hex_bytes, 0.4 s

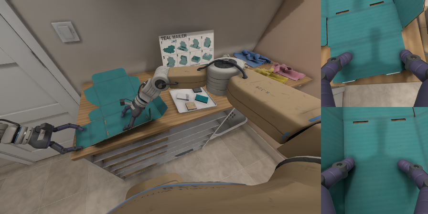R -187 464 301, -64 74 -22, -34 -1 94, 66, tips 0 -39 145, 0 44 146. L -369 462 215, 62 73 28, 32 10 -94, 73, tips 0 47 146, 0 -43 147. Base. Camera 481, 0 76 66, 100 0 0

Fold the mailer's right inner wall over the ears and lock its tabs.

7F17F781880080080077C8008008008008008008DE7396E082E8897A18358007E2803800800800800800800
